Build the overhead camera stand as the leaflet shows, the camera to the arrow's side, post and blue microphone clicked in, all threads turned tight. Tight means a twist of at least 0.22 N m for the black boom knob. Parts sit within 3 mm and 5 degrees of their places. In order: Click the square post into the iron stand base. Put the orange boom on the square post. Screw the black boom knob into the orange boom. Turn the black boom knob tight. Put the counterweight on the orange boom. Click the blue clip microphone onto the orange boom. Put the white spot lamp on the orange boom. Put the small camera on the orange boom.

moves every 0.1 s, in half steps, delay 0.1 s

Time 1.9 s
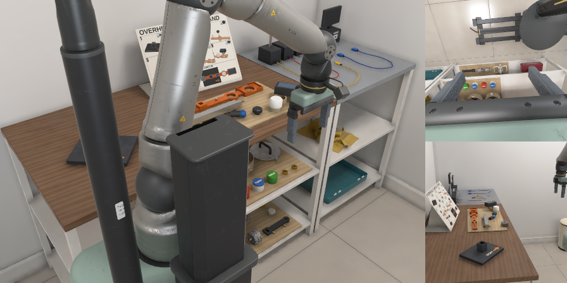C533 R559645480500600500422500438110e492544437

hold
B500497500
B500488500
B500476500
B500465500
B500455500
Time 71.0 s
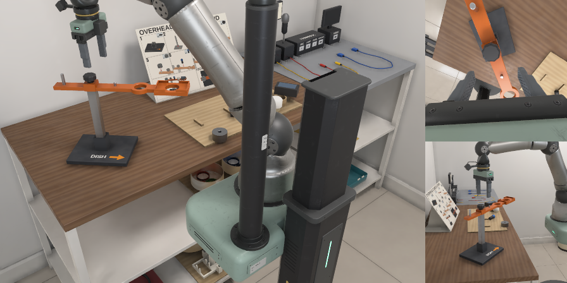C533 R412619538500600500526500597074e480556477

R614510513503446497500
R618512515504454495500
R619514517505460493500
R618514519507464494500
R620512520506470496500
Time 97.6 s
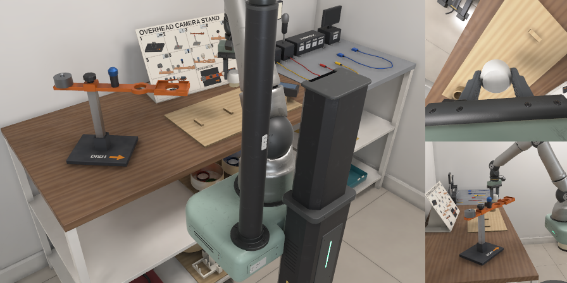C533 R512654582500600500401500517049e513551503

R413436449
R413438449
R411438448
R410440447
R410444445
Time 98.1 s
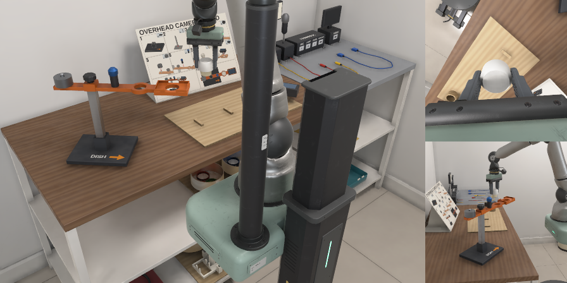C533 R486635567500600500401500516049e514544485

R409448443
R408454440
R407462437
R405472432499498502500
R406484430
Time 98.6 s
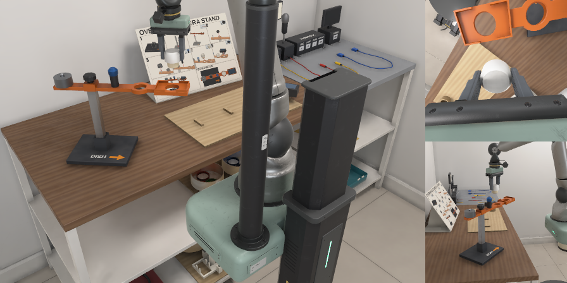C533 R463623552500600500401500516049e514543480

R413496433
R428508444
R453522462
R479538482
R493536495
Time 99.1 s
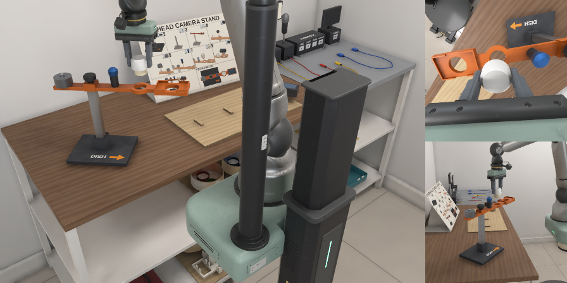C533 R442623536500600500401500515049e509544478

hold
R500502500
hold
hold
R502516501
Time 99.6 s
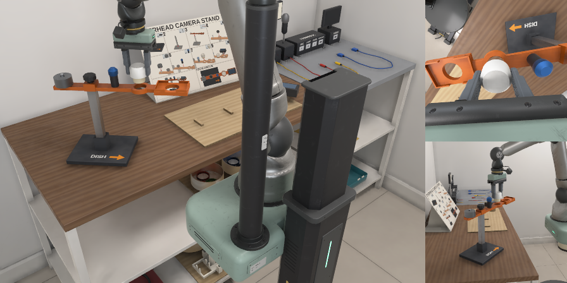C533 R442628535499600500401499515049e508544478

R502530501
R499532502
R500528500
R500524500
R500520500
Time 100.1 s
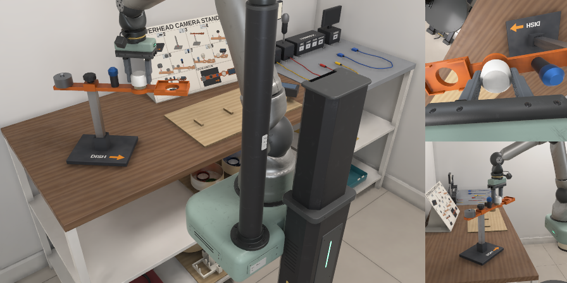C533 R442635535499600500401499515049e506545479

R500510500
hold
R500500500
hold
R500500500500500500515
hold
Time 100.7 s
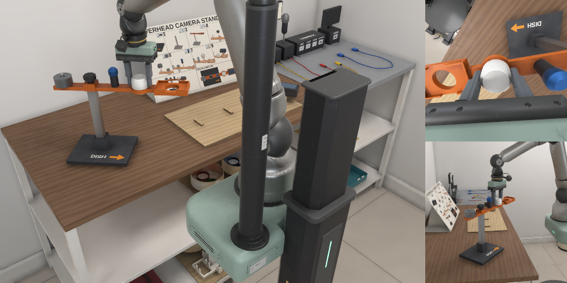C533 R442637535499600500401499515049e505545480

hold
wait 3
R500468500
R503436503
R516430514500496500500
R532446527500492500500
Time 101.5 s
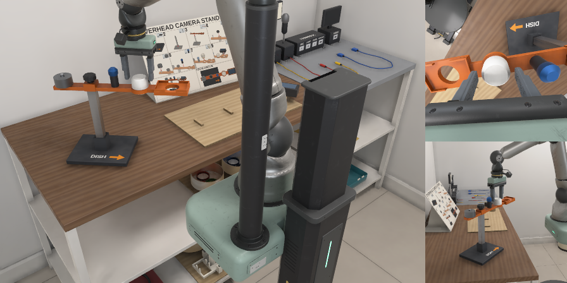C533 R442630536499600500401499515064e507544478

R557472549498486499500
R578494567498480499500
R590508579500476500500
R594512579500474500500
R595518577500474500500
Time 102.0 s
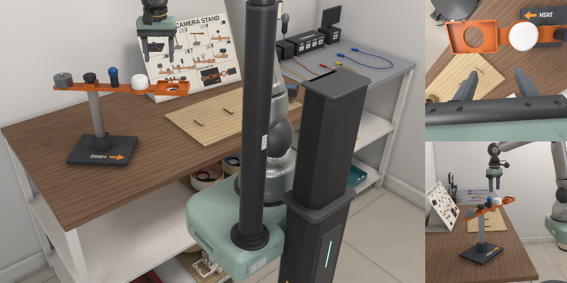C533 R459624550499600499400499500064e512544481

R596526575500472500500
R598532571500470500500
R596538571500468500500e494510539
R595542568500466500500
R595546566502466501500
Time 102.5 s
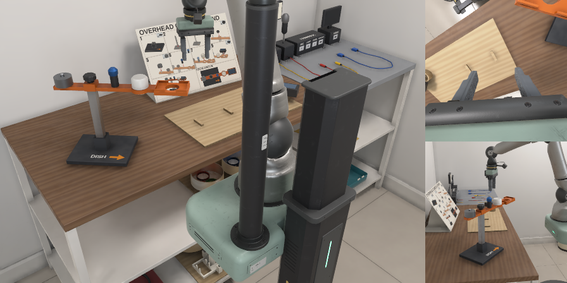C533 R485631571499600498404499472064e513545490

R598550565502466501500
R597552562500464500500
R593550561500464500500
R594548563502466501500
R596546564502468501500
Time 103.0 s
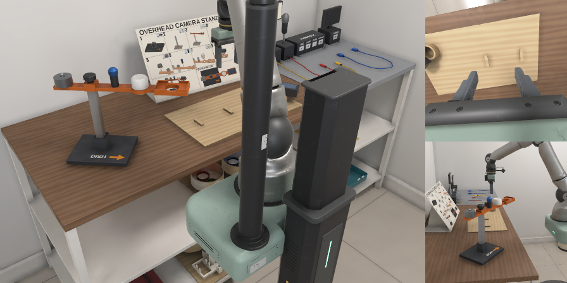C533 R514646590499600498420498440064e516553510

R598546565500468500500
R598542565500466500500
R598540565502468501500
R599536568502470501500
R600532570502470501500
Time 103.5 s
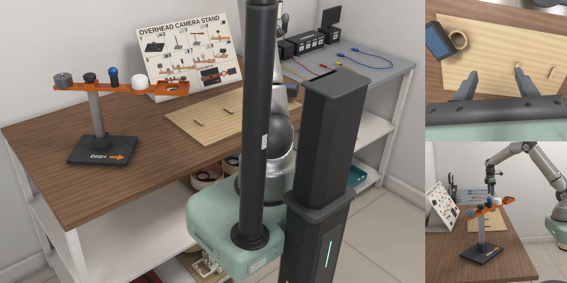C533 R541658608498600497442497418064e528566529

R598530570501472503500
R597530567502474501500
R583538559502476501500
R564546543500480500500
R535552524
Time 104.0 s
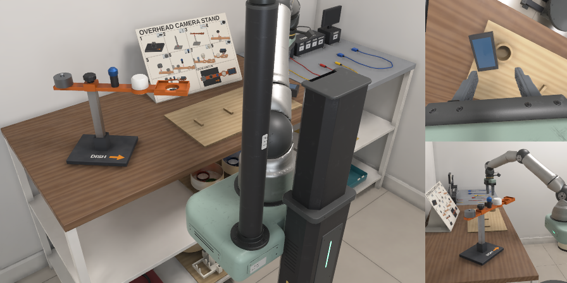C533 R564666624498600497463496407064e541583543

R512554507
R500534500
hold
hold
R497500501
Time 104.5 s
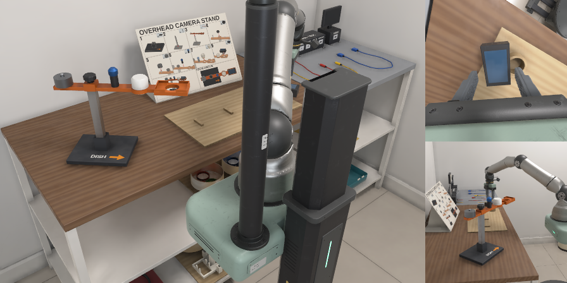C533 R569676627498600497467496406064e545591547

hold
hold
hold
hold
R501514498499498502510e496508505
R501530498
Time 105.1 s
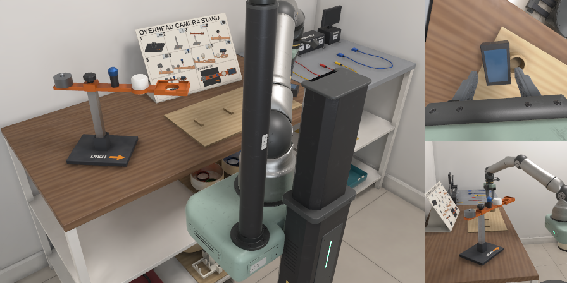C533 R569677627498600497467496406068e544591547

R499544497499498502500
R499548497
R499544497
R498532499
R500514500
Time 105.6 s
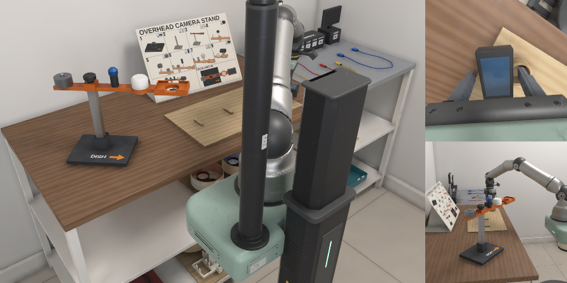C533 R569688627497600496468495405074e545596549

hold
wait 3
R501500498
R503500499
hold
R500500500
